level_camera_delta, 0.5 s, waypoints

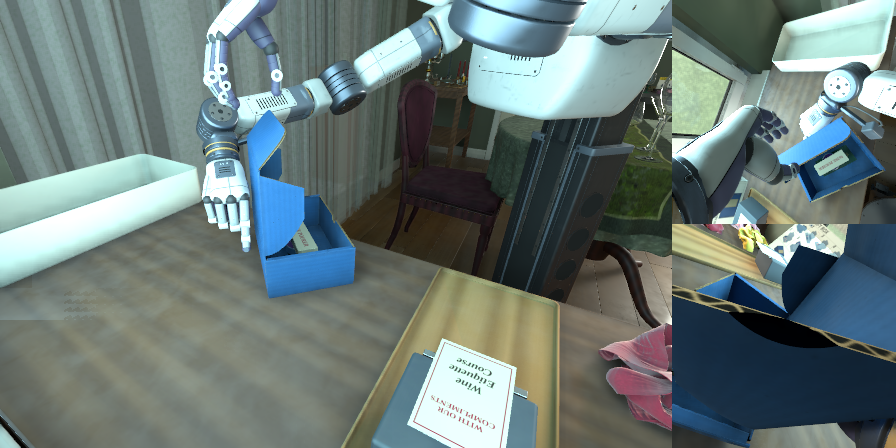R -165 317 553, 9 99 -12, 28 -14 -95, 69, tips 15 -11 124, 15 104 124, 6 44 74, -10 40 66, -21 39 59. L -120 69 542, 22 97 6, 93 -23 29, 49, tips 15 -15 124, 21 -79 125, 4 -79 125, -13 -79 122, -28 -81 109. Camera 1099, 1 47 88, 100 -2 0

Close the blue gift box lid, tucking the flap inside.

R499500500500500500499t500500500i500500500m500500500r500500500l500500500 L482531494500500499501t500500500i500501500m500501500r500500500l500501500
